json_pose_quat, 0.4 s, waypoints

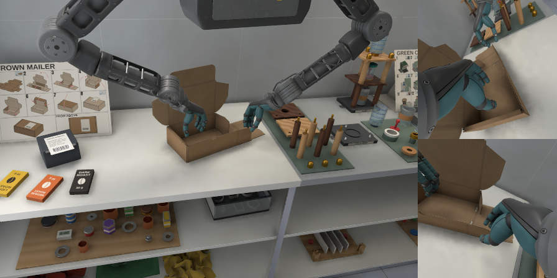R 117 -147 80, -7 34 -94, 100 8 -5, 26, tips 15 26 125, 21 67 126, 4 68 125, -12 68 122. L 131 83 94, 4 1 -100, -32 95 0, 50, tips 15 -14 125, 21 -79 125, 4 -79 125, -13 -80 122. Base. Camera -872 456 762, 77 -33 -55, -37 -93 5
{"right": {"position": [0.117, -0.147, 0.080], "rotation": [0.145, -0.672, -0.719, -0.100], "gripper": 0.026, "thumb": [0.015, 0.026, 0.125], "index": [0.021, 0.067, 0.126], "middle": [0.004, 0.068, 0.125], "ring": [-0.012, 0.068, 0.122]}, "left": {"position": [0.131, 0.083, 0.094], "rotation": [0.020, -0.163, 0.986, 0.003], "gripper": 0.050, "thumb": [0.015, -0.014, 0.125], "index": [0.021, -0.079, 0.125], "middle": [0.004, -0.079, 0.125], "ring": [-0.013, -0.080, 0.122]}, "base": [0.000, 0.000, 0.000]}

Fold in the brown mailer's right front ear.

{"right": {"rotation": [0.144, -0.672, -0.719, -0.100], "thumb": [0.015, 0.026, 0.124]}, "left": {"position": [0.140, 0.076, 0.017], "rotation": [0.001, -0.194, 0.981, -0.001], "middle": [0.004, -0.080, 0.126]}}
